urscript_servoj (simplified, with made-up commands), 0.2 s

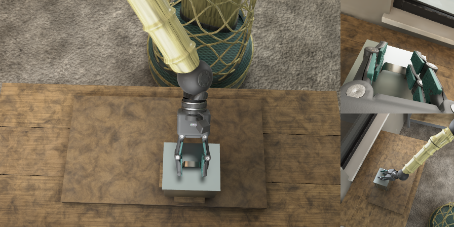R joints 133 -2 41 104 48 37 121, 830 187 188, 79 25 -56, 30 -95 0, 49. Torso joints 519. Camera 1066 220 1162, -34 -13 -93, -33 95 -1
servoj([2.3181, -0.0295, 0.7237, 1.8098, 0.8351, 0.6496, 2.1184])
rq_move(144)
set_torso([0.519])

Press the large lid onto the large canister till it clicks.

servoj([2.3198, -0.0295, 0.7241, 1.8115, 0.8363, 0.6497, 2.1181])
rq_move(177)
set_torso([0.520])
